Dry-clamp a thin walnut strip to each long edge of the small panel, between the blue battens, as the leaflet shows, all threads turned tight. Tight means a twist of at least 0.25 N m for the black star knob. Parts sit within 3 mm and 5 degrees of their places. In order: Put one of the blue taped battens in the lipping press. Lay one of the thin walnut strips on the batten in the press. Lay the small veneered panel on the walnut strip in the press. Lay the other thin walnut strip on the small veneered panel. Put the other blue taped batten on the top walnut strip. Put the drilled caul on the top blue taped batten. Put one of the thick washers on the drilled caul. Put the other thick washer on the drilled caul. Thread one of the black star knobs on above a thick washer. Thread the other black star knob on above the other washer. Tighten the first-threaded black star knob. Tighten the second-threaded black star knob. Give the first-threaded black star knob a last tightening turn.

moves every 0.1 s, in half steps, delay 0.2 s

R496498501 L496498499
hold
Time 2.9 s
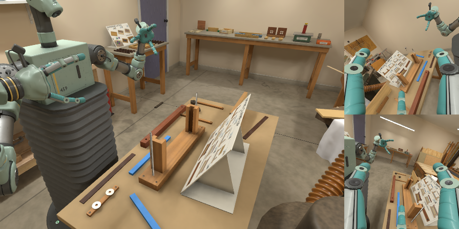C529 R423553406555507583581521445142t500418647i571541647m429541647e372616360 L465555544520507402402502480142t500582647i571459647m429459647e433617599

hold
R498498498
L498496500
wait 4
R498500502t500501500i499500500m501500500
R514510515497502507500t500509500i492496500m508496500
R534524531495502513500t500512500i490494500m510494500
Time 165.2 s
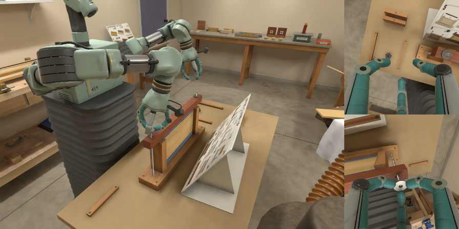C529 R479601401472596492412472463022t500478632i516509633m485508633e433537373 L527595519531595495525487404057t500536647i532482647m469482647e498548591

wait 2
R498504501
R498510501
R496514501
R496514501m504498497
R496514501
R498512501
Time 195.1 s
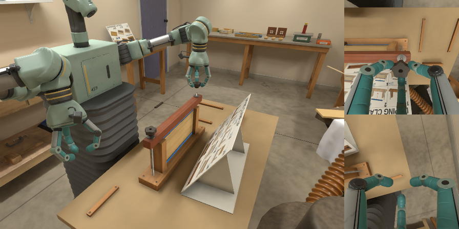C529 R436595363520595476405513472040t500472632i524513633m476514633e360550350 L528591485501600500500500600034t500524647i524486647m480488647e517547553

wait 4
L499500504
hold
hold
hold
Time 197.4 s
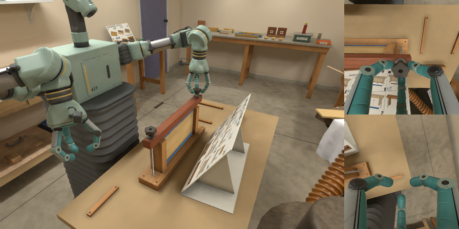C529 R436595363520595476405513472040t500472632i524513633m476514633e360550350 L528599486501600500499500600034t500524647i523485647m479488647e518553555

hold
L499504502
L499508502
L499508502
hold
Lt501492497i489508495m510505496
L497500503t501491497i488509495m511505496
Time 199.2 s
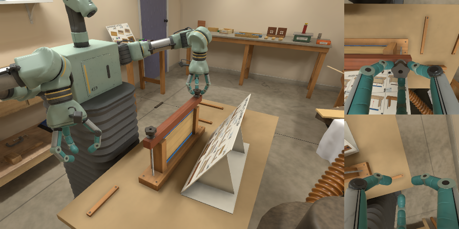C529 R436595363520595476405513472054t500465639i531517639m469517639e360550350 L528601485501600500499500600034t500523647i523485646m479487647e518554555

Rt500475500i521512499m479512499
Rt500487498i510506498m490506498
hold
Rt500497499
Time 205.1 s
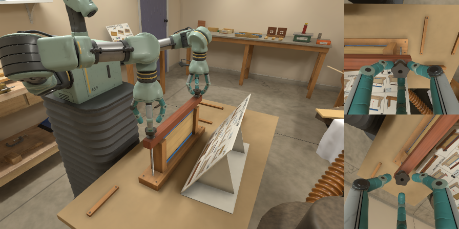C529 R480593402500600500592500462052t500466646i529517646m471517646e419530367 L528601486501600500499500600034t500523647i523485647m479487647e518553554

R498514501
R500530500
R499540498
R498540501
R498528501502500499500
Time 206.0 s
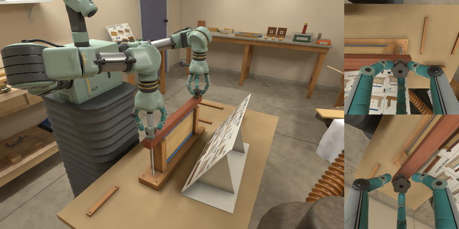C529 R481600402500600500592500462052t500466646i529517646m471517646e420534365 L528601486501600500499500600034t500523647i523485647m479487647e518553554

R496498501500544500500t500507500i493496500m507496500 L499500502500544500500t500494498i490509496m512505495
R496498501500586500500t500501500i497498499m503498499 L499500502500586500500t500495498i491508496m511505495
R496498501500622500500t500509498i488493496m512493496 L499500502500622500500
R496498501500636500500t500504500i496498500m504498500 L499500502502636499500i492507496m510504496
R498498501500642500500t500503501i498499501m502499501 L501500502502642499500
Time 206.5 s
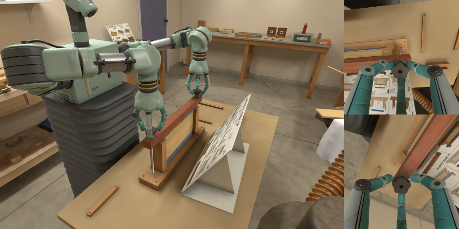C529 R481601402500600500588500453046t500469646i527516647m473516647e420534365 L528601485501600500508500600034t500523647i523485647m479487647e518553555

R497498503500642500500t500498501i500501501m499500501 L501500502502644499500i491508497
R499498502500642500500t500508497i489494495m510493495e506506500 L501500502502644499500t500494498i490509496m512505495
R497498503500642500500t500516493i479488489m520487489 L501500502502644499500t500493498i488510495m513506495
R499498502500644500500t500520491i474486485m525485485 L501500504500644500500i490509496
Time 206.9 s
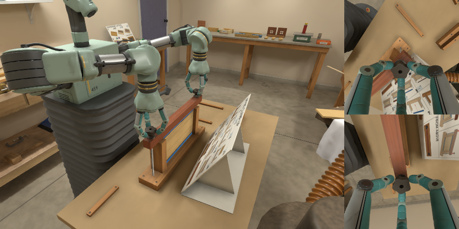C529 R480601401500600500535500406038t500473646i523513646m477514646e420536364 L529601485501600500572500569034t500523647i523484646m479487647e518550555

R499496502500644500500t500516493i477489488m521487488 L501498504500644500500m513505495
R499496502500644500500t500517492i476489487m522487487 L501500504500644500500t500494498
R499496502500644500500i475489486m522486487 L501500504502644499500t500495498i492508496m512504495
R499496502500642500500t500518492m523486487 L501500504500644500500i492508497m511504496
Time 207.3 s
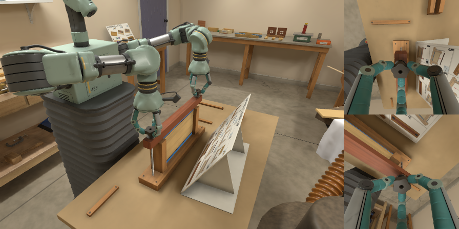C529 R480601401501600500459501409033t500476645i522510645m480513645e421537364 L528601485500600500600500499034t500523647i522485646m479487647e517546555

R499496502501642502500i475489486 L503500503500644500500i493507497
R499496502501642502500 L502500501499644498500i492508497
R499496502500644500500 L502500501499644498500i492508496m512503496
R499496502500644500500 L502500501499644498500i491509496
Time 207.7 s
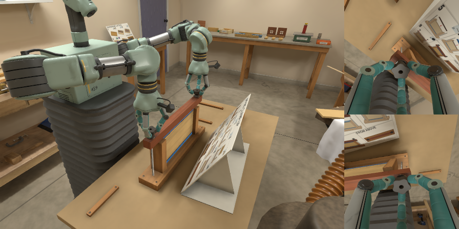C529 R480601401501600500407501464033t500475645i522510645m479512645e421539363 L528601485500600500570500429034t500523647i522485646m478487647e516544554

R499496502500644500500 L502500501499644498500i492508497
R499496502500644500500 L502500501499644498500t500494498m513503496
R499496502500642500500 L502500501499644498500
R499496502500642500500 L501500502499644498500
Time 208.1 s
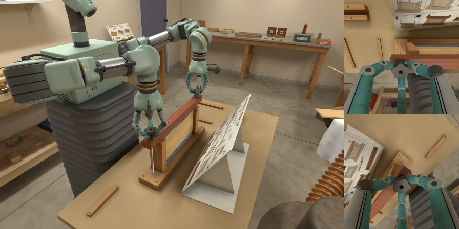C529 R480601402501600500412500548033t500476645i522510645m479512645e421542362 L528601485500600500491500400034t500524647i522485646m478487647e515542554

R499496502501642502500 L501500502500644500500
R499496502502644501500 L501500502500646500500
R499496502502644499500i475490487m523487487 L501500502500646500500e494482493
R499496502500644500500 L500500500499644498500
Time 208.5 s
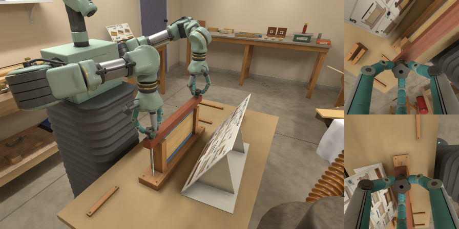C529 R480601402501600500471500596033t500476645i522510645m479512645e422545362 L527601485500600500424500435034t500524647i522486647m478488647e515540554

R499496502500636500500 L500500500499638498500i493507497m511503496
R499496502500600500500 L500500500499602498500
Lt500494498
hold
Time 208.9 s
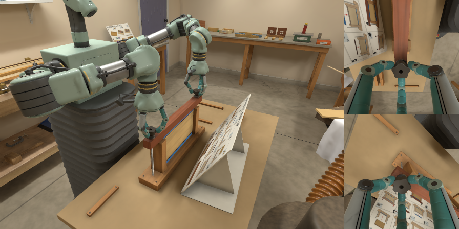C529 R480601402500600500538500592033t500476645i522511645m479512645e423549361 L528601485500600500400500498034t500524647i522486647m479488647e514537554

hold
hold
hold
Rt500509497i487495495m513494495 L498500499500500500500t500497499i496503498m506501498
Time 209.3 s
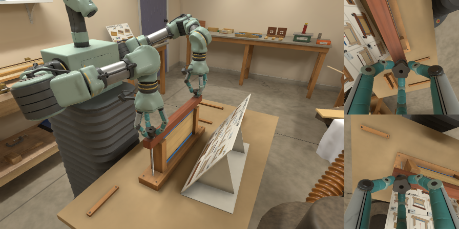C529 R480601402500600500567500574033t500476645i522511645m479512645e423550361 L528601485500600500405500532034t500524647i523486647m479488647e513536554

R498496501500488500500t500499500i499500500m501500500 L498500499500490500500t500500501i499500500m501500500
R498496501500454500500t500499500i501501500m499501500 L498500499500454500500t500502500i501499500m499499500
R498498501500414500500t500498500i502501500m498501500 L499500498500412500500t500503500i502499500m498499500
R498498501500384500500t500498500i502501500 L499498498499380498500t500504499i504498500m497498500
R496498501500370500500 L499498498499366498500t500506500i505497500m495498500
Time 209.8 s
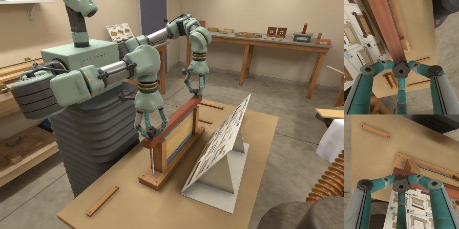C529 R480601402500600500563500578036t500474646i523512646m477513646e423550361 L528601485500600500404500526036t500526648i523486647m478487647e513536554

R498498501500364500500 L499496498499360498500t500504500i502499500m496498500
R496498501500362500500 L500496500500358500500t500502500
R496498501500362500500i501500500m499501500 L500496500498358501500
R498496501499364498500t500499500i502502500m498502500 L500498500498358499500t500500499
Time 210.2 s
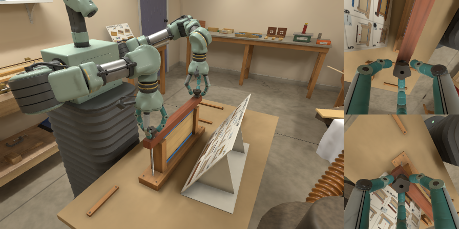C529 R480601402500600500502500600039t500472646i525513646m476513646e422546362 L528601485501600500408501460046t500531647i528483647m474485647e514538554

R498498501500364500500t500498500 L498498501499358498500
R498498501500364500500t500498501m498501501 L498498501500358500500
R496498501500362500500t500498501i501502501m498501501 L498498501500358500500
R496498501500362500500 L499496502500358500500
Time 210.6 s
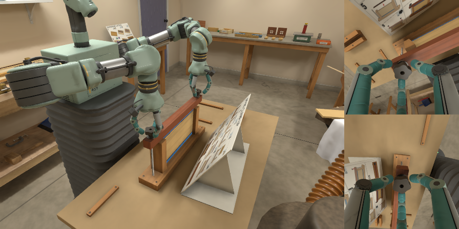C529 R481601402500600500433500575042t500471646i526514646m475515646e422543362 L528601485501600500462500407047t500531647i527484647m473484647e515540554

R496496501500362500500 L499496502499358498500
R498496501500362500500 L499496502500358500500
R498498501500364500500 L496498501499358498500e505512496
R498498501502364499500 L498498501500358500500
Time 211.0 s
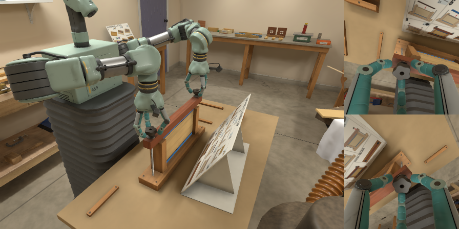C529 R480601402500600500400500509046t500469647i527516647m473516647e421540363 L529601485500600500538500407047t500531646i527484647m473484647e516543554

R498498499502364499500 L496498501500358500500
R496498499499362498500 L496498501498358501500
R496498499499362498500 L496498501499358498500
R496498501499362498500 L496498501499358498500
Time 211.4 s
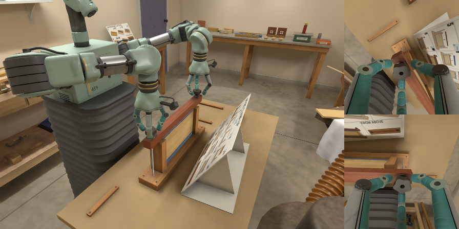C529 R481601402500600500420500439046t500469647i527516647m473516647e421538364 L529601485500600500592500460047t500531646i527484647m473484647e516545554

R498496501500364500500 L496496501500358500500
R498498501500364500500 L496496501498358501500
R498498501500364500500 L498498501500358500500
R498498501500362500500 L498498499500358500500
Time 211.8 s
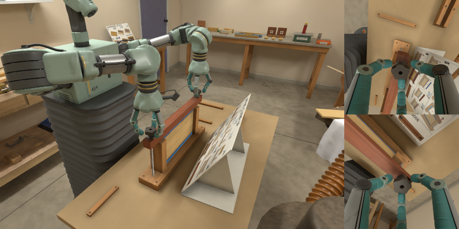C529 R480601402501600500483500401046t500469647i527516647m473516647e420536364 L528601485501600500593499536047t500531646i527484647m473484647e517548555

R498498501500362500500 L498498499500358500500
R496498499500370500500 L496498499500366500500
R496496501500404500500 L496498501499402498500
L496498501500444500500
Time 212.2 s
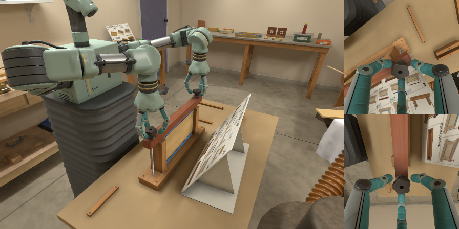C529 R481601402500600500555500416046t500469647i527516647m473516647e420535365 L528601485500600500542500591047t500531646i527484647m473484647e518552554

R498498501
L498496501500492500500
hold
L498498499
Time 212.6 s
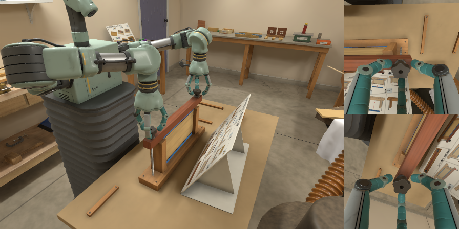C529 R480601402500600500584500445046t500469647i527516647m473516647e420534365 L528601485500600500501500600047t500531646i527484647m473484647e519554554

hold
hold
R496498501500502500500t500505500i496497500m504497500 L496498501500504500500t500496500i496503500m505503500
R496498501500510500500 L496496501500512500500
R496498501500546500500t500505500i495497500m505497500 L496496501500550500500t500496500i496503500
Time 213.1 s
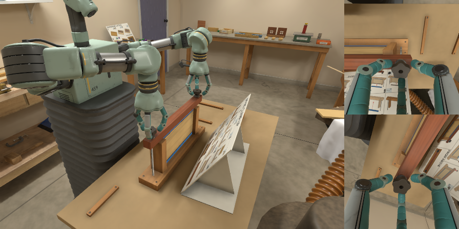C529 R481601402500600500584500446046t500469647i527516647m473516647e420534365 L528601485500600500499500600047t500531646i527484647m473484647e519554554

R498498499500588500500t500505500i495497500m505497500 L498496501500592500500t500496500i498501500m504502500
R498498501500620500500t500506498i493496497m508495497 L498498501500628500500t500496501i500500499m503502500
R496498501500636500500t500508496i490494495m511492494 L498498501500644500500t500499500i496503499m504502499
R496498501500642500500t500508496i490495495 L496498501500648500500t500493497i488508495m511506495
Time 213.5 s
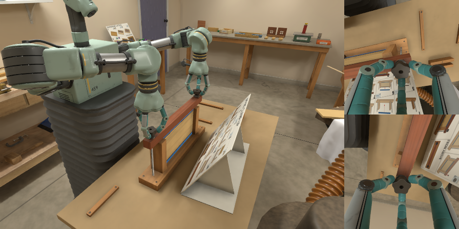C529 R481601402500600500566500425036t500474647i522512647m478515647e420534365 L528601485500600500529500596037t500526646i524485647m478487647e518553554

R496496501500644500500m510491495 L498498501500650500500t500489494i481512492m518509491
R497496503500644500500t500509496i488495494m511490494 L496496501500652500500t500491496i485510493m515507493
R497496503500642500500 L497496503500652500500t500495498i488508495m513504495
R497496503500642500500t500510496m511490494 L499496502500652500500t500493498i487510494m515505494
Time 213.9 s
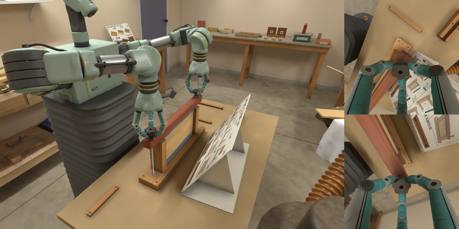C529 R481601401500600500496500400034t500475646i521511646m479514646e421536364 L528601485500600500589500546033t500523645i522485646m478490646e518549554

R497494503500644500500t500512495i485493493m514488492 L499496502499652498500t500492497i485511493m517506493e495476495
R497494503500644500500t500515494i482491491m517486490 L499496504499652498500t500490496i483512492m519507491
R497496503500644500500t500511496i486494494m513488493 L499496504499652498500i484511492
R497496503500644500500t500513495i484493493m515487492 L499496504500652500500t500491496m518506492
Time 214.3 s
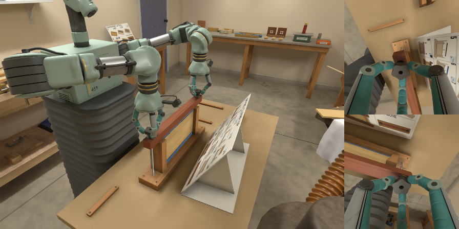C529 R480601401500600500434500425033t500475646i521511645m479514646e421538364 L528601485500600500597500476033t500523646i522486646m478490646e517546555

R499494504498644501500t500515494i481492492m517486491 L501496504500652500500i486511493m518505492
R499496504500644500500t500513495i484493493m515487492 L501496504500652500500
R499496504500642500500t500512495i485494494m513488493 L501496504499652498500
R499496504500642500500t500513494i484493492m515487491 L501496504499652498500
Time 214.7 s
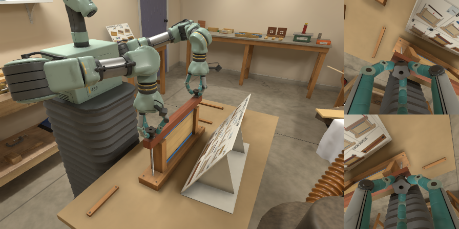C529 R480601401500600500400500503033t500475646i521511646m479513646e421541363 L528601485500600500538500408033t500524646i521486646m477491646e516543555

R499496504500644500500t500515493i482492491m517486490 L503496503499652498500t500490496i485510493m519504492
R499496504500644500500i481491491m518485490 L502496501500652500500
R499496502500644500500t500516494 L502496501500652500500t500489495i484510492m520504491
R501496502500644500500t500516493i481491490 L502496501499652498500
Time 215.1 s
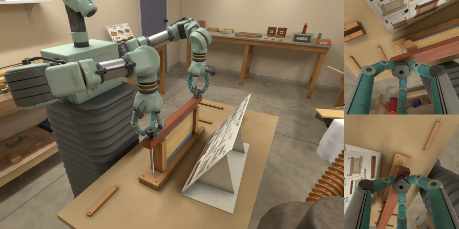C529 R480601401500600500431500572033t500475646i521511645m479513646e422543362 L528601485500600500458500409033t500524646i522487646m478491646e515541555

R501496502500644500500 L502496501499650498500
R501496502500644500500 L502496501499652498500
R501496502500636500500i482492491 L502496499500644500500t500487495i481510491m521505491
R500496500502600499500 L502496499500606500500t500486494i480510490m522506490
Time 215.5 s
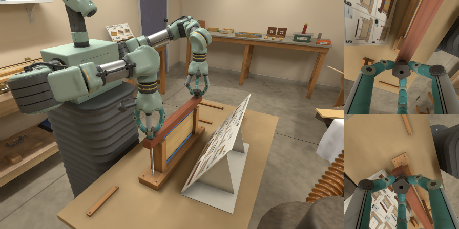C529 R480601402500600500502500600033t500475646i520511645m479513646e422547362 L528602485500600500405500469033t500525646i522488646m478491646e514539555

L502496499500562500500
R498496501500524500500
R498496501500508500500
hold
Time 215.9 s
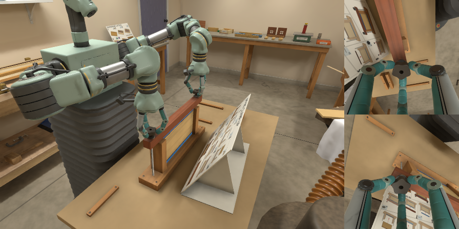C529 R480602402500600500550500587033t500475646i520511645m479513646e423550361 L528602485500600500402500522033t500525645i522488646m479491646e514538554

Rt500511496i489496495m511488494
hold
R498496501500498500500t500505498i494498498m506494497 L500496500499498498500t500493498i490505496m511503496
R498496501500496500500t500501500i500499500m501500500 L500496500499496498500t500501500i499500500m501500500
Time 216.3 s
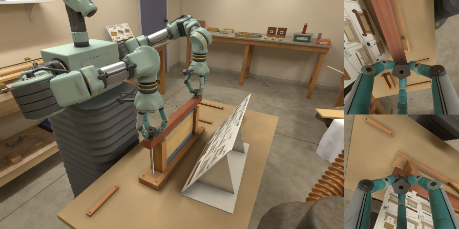C529 R480602402500600500553500585033t500475646i520511645m478513646e423550361 L528602485500600500403500526033t500525645i522488646m479491646e514537554

R500496500500474500500t500499500i501500500m499501500 L500496500499472498500t500502500i501499500m499499500
R500496500500436500500t500498500i502501500m498501500 L500496500499430498500t500502500i502499500m498498500
R498496501500400500500t500497500i503501500m497502500 L500496500500392500500t500503500i503498500m497498500e502502493
R498498501500378500500 L498496501500370500500
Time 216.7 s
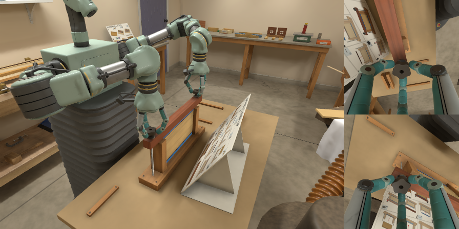C529 R480601402500600500550500586036t500473646i522512646m477514647e423550361 L528601485500600500403500523036t500527646i524487647m477491646e514537554

R496498501500368500500t500498499i502500499 L498496499500360500500m498499500
R496498501500366500500t500500499 L496496499500358500500t500500499
R496498501500366500500t500499500i502502500m499500500 L496498499500356500500i500499500m498498500
R496498501499366498500i502502501 L496498501500358500500t500501500i500499500m498497500
